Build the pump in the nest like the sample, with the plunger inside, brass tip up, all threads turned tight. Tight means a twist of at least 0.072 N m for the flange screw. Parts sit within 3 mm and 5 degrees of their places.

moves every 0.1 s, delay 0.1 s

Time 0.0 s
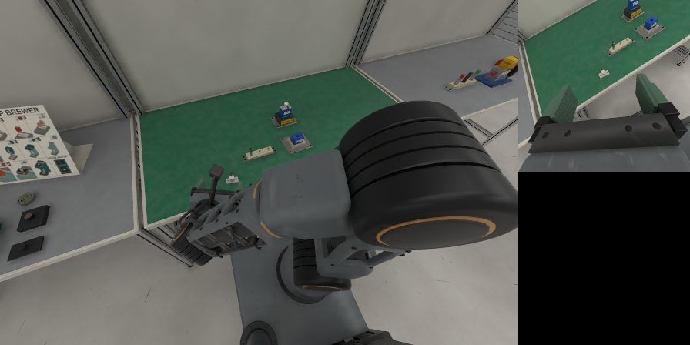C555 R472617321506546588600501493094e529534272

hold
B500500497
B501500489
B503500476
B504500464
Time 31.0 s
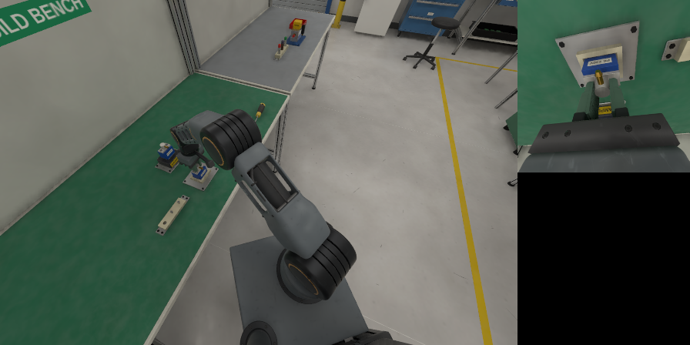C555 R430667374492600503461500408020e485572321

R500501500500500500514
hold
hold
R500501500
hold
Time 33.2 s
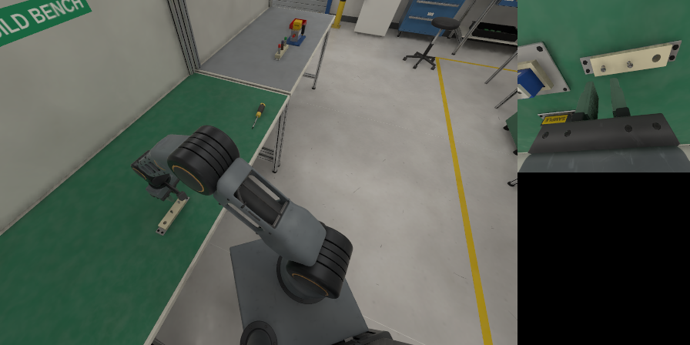C555 R414669339500600501462500407022e474570305

hold
R500500500
hold
R500501500
hold
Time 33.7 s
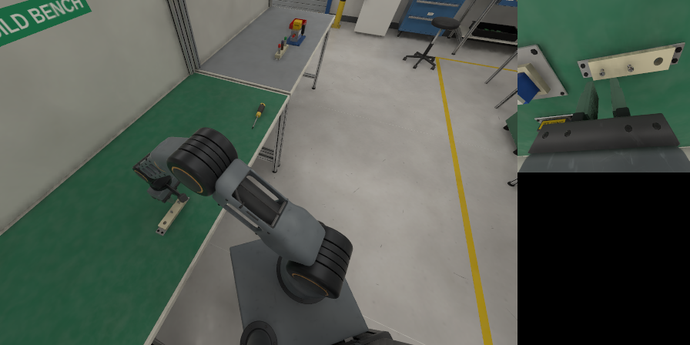C555 R414671338500600500462500407022e474571305

hold
hold
R501506500
R501513500
R501515500
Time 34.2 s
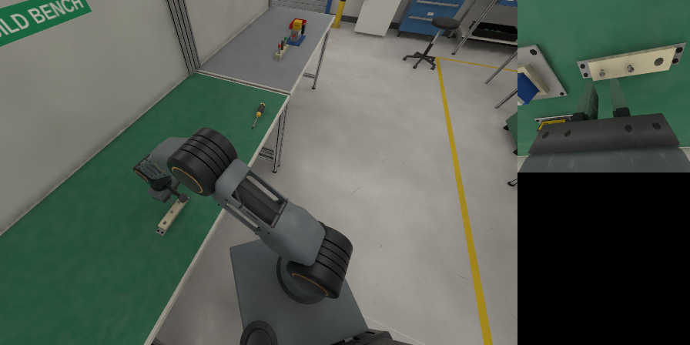C555 R414673338500600500462500407022e473572306

R500511500
R500507499
hold
R500500500
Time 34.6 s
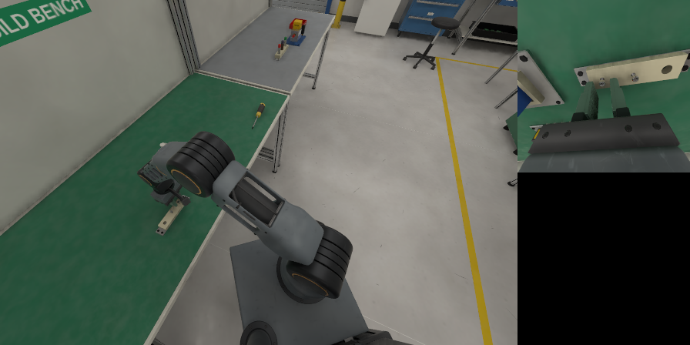C555 R414677338500600500462500407022e472574306

R500499500500501500478
hold
hold
hold
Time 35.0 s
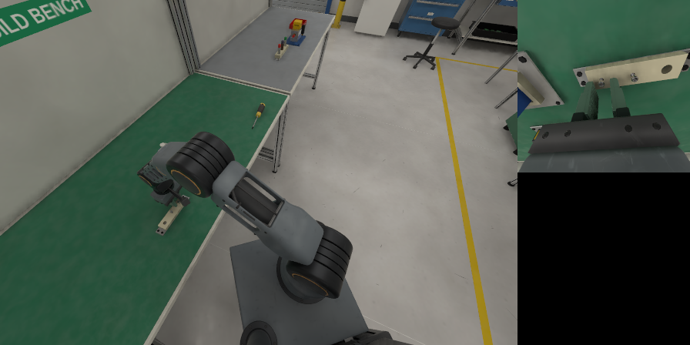C555 R414677338500600500461500408022e472574306

hold
hold
hold
hold
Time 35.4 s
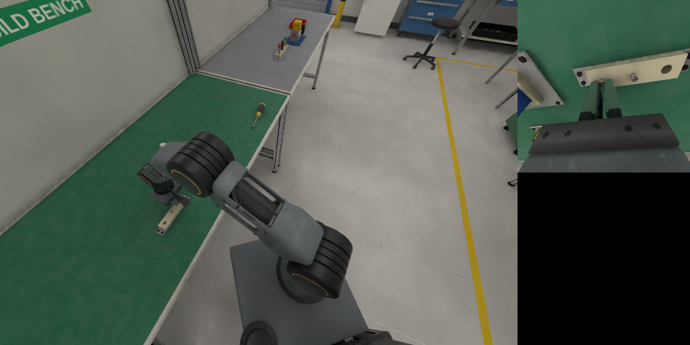C555 R414677338500600500461500408008e472574306

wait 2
R501490501
R501481501
R502478504500504500500
R505480510500509500500
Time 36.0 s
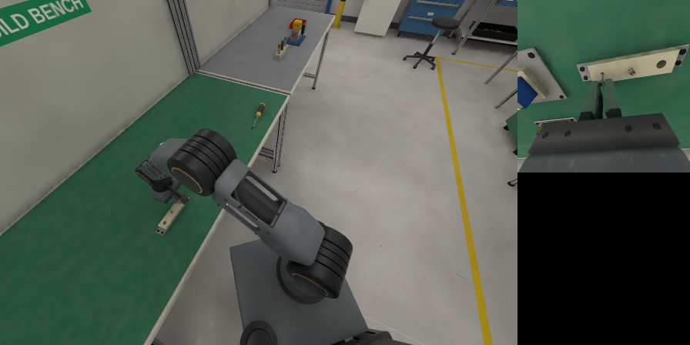C555 R414672339500600500461500408008e473572306

R511482522500520500500
R516483533500530500500
R520483541500537499500
R521482544500540499500
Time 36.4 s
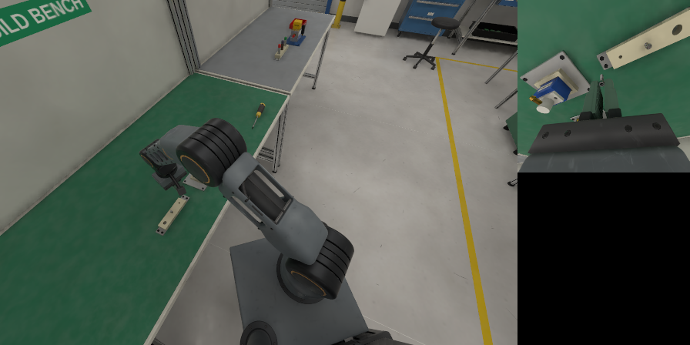C555 R420664350499600500431499427008e478568308

R522481545500542500500
R523482544500541500500
R522485543500539500500
R519490539501536499500
